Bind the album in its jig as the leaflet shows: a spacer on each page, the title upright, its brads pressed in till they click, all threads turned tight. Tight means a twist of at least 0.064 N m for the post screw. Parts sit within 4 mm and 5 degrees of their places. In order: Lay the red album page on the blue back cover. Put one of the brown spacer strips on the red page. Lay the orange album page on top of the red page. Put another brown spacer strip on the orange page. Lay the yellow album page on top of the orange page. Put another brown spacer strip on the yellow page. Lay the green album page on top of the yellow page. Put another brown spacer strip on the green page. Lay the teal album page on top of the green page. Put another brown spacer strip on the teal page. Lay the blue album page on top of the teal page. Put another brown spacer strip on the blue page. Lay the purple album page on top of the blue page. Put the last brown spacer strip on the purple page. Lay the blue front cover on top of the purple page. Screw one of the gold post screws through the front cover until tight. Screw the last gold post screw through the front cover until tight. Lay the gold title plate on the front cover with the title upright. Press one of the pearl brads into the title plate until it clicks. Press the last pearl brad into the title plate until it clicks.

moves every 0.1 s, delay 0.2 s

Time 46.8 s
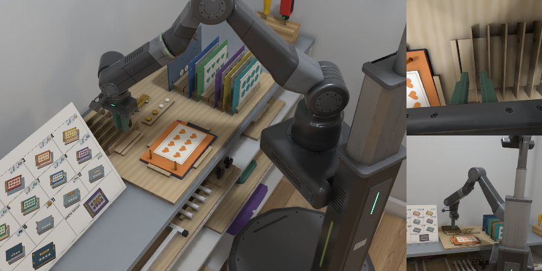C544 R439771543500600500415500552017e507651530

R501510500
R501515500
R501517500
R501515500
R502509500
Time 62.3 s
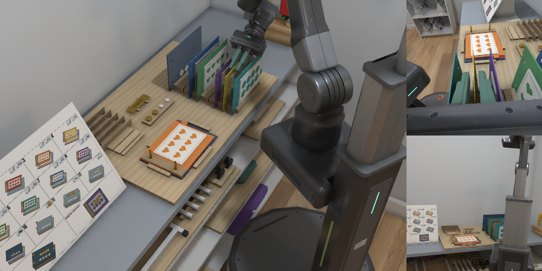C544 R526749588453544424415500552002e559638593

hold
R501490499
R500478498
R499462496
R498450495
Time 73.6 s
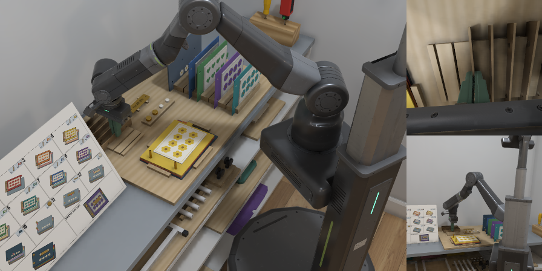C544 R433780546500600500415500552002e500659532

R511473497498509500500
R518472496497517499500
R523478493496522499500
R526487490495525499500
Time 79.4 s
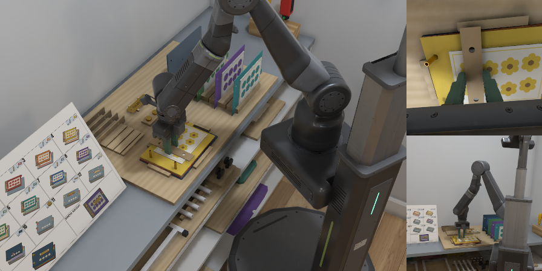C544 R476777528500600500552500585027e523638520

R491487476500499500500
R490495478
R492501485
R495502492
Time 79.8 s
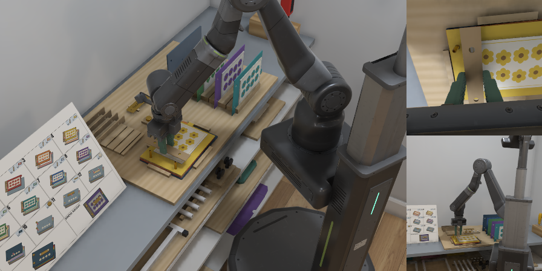C544 R473771519500600500552500586027e525637516

R499501497
R500500499
hold
hold
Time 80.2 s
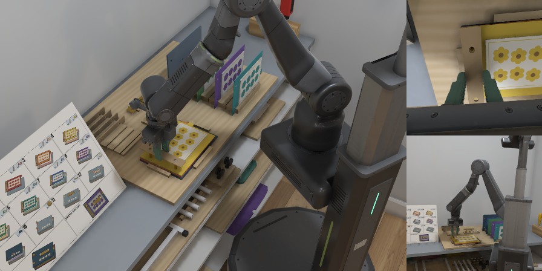C544 R471772515500600500552500586027e525638515

R501500501
R501501501
R501502501
R500504501
R500504501
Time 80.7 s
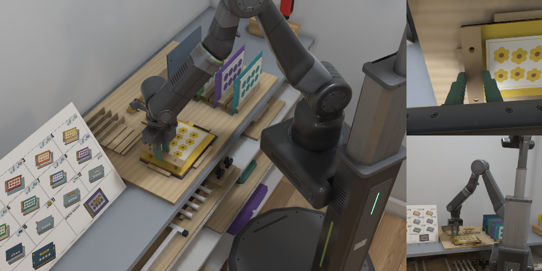C544 R471772515500600500552500586027e524638515

R501504500
hold
hold
hold
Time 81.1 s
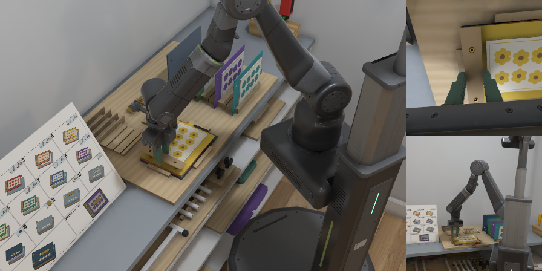C544 R471774515500600500552500586027e523639514

R501505501
R501510501
R500512501
R500510500500500501510
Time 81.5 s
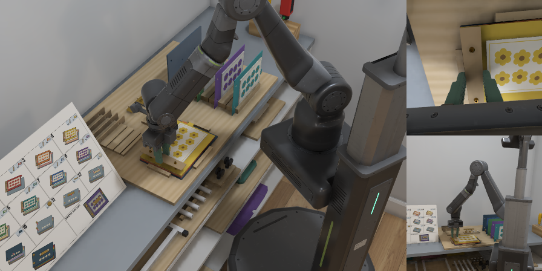C544 R471776515500600500552500586027e521640514

R501506500500500500507
R501502500500500500500
hold
hold
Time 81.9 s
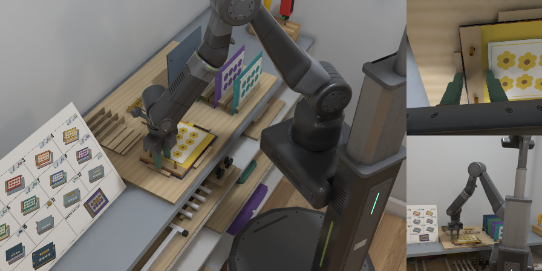C544 R471779515500600500552500586037e519642513

hold
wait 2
R501489501
R502478503500500501488
R505469510499497503500
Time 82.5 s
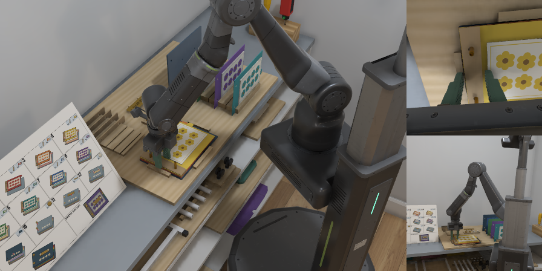C544 R471779515500600500552500586034e520641513

R507466518498492506500
R509466528497487511500
R512469535497483514500
R514471538497481516500
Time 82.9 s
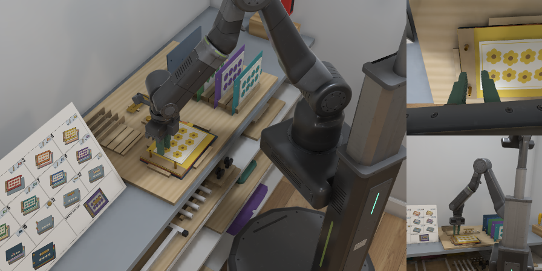C544 R473766521493600498545505589022e533631521

R514471539496481517500
R514471539496481517500
R514472539497480516500
R514473538497480516500
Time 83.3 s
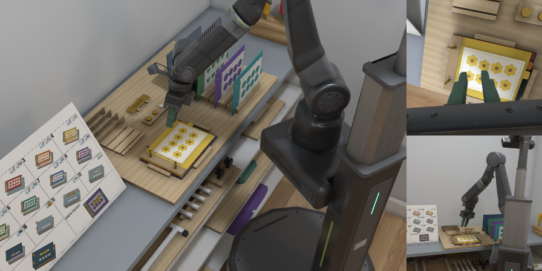C544 R478755535474596488520517597022e547624530

R514473538496480516500
R514475538496480517500
R514478539497479518500
R514484541497479518500
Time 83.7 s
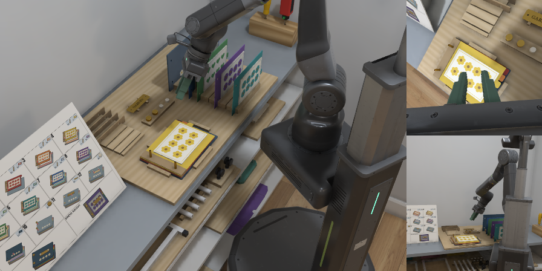C544 R484741554455584471482524595022e563619543

R514490542496479517500
R514495543496479517500
R515497543496480517500
R516499541496481516500
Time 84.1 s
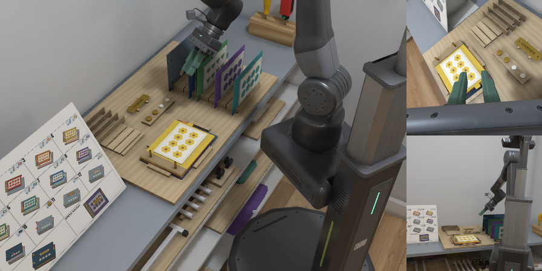C544 R490735572447569451448520583022e559623558

R517501539497482515500
R519505537497484514500
R520509534497486512500
R519510527498490509500
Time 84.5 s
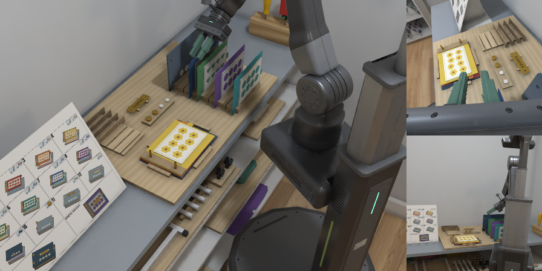C544 R496735588448555435426510567022e555629574

R515508520499493506500
R509505511499496503500
hold
R501500499
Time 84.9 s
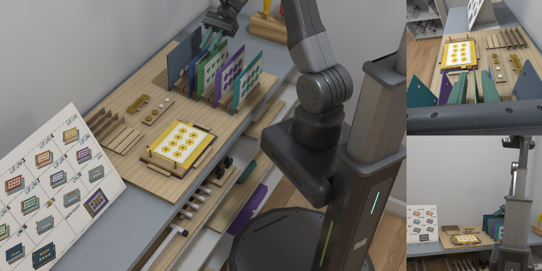C544 R504739601453545424415500553022e553639591

hold
hold
hold
hold
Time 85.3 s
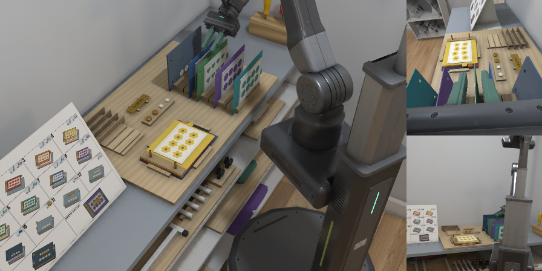C544 R504739602453545424415501553022e553639591

R499499498
hold
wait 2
R501505499
R501511499
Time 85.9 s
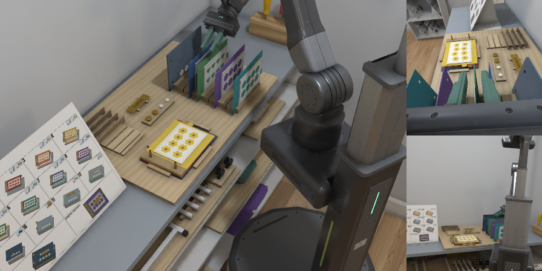C544 R504739602453545424415501553022e552639591

R500517499
R500519499
R501517499
R501512499
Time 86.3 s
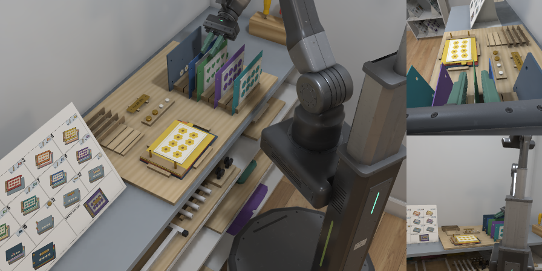C544 R504745601453544424415501553022e550643595

hold
R500501499
R500500499501500500478
hold
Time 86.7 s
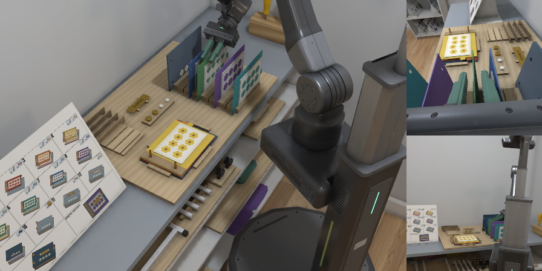C544 R504749601453544424415501553022e549645596

hold
R501499500
hold
hold
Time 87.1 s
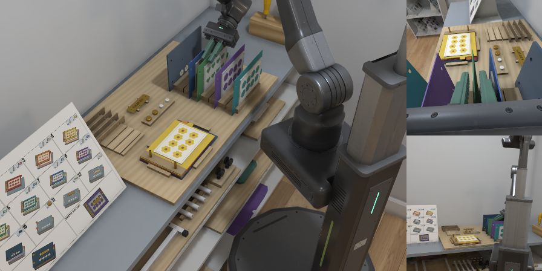C544 R504749601453545424415500553002e549644596

hold
hold
R500490498
R500478498
R500463497
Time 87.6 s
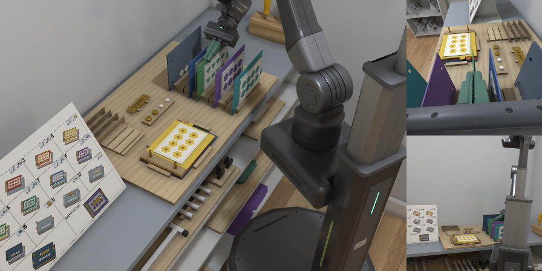C544 R504748601453545424415500553001e550644595

R498451495
R497443493499500500500
R495443491498500499500
R492450486497500494500
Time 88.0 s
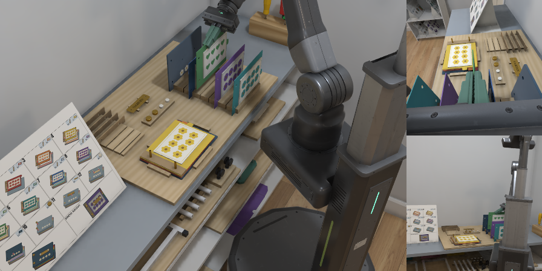C544 R503728600453545424415500553001e556634584

R488459479495501489500
R483470470492502484500
R479480464490502479500
R476491459489502477500
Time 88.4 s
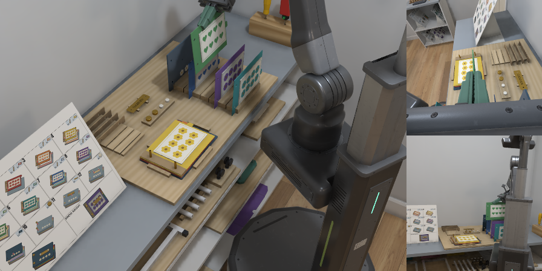C544 R498710591459546422418518554001e559627571

R474500456489503478500
R473508453489503479500
R472515452490503479500
R472522453490503479500
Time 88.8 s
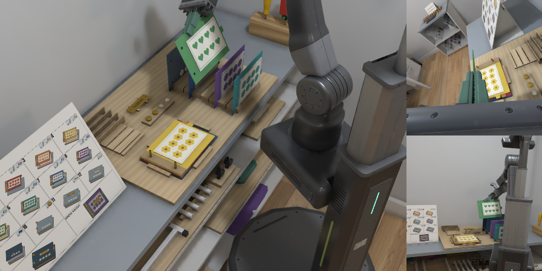C544 R486709572471545415431552551001e552627564

R474527455490503480500
R475533458490503481500
R477537461491502480500
R479541465491502480500
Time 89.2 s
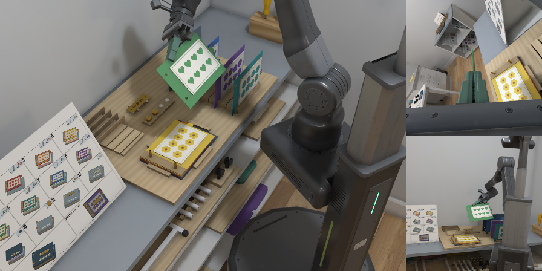C544 R474721552481539410453577544001e538632563

R481544468491503480500
R484547473491503480500
R487548478490503480500
R490548483490503480500
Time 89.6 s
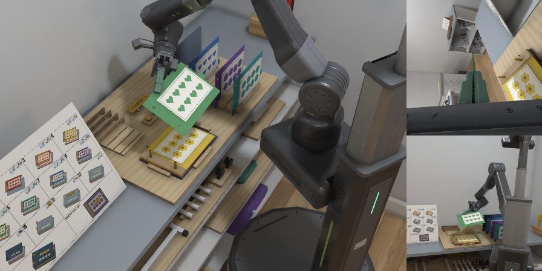C544 R466737540488533406478591534001e524641564

R493547487491503482500
R496542491494502486500
R499536496496501491500
R501526499498501495500
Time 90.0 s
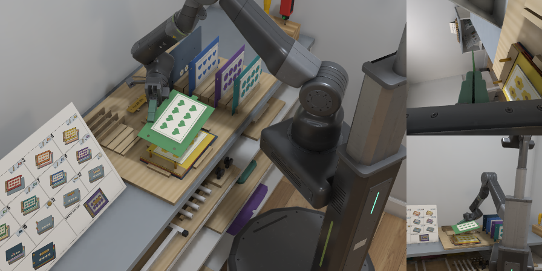C544 R462760532493521403508597521001e503664567

R502517501
R502507501
R502501501
hold
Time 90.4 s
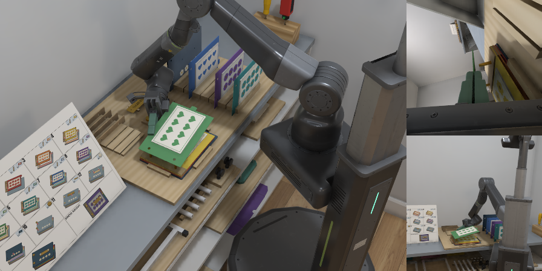C544 R462769532493520402512597519001e499671569

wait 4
R502499500
hold
hold
hold
R501501499
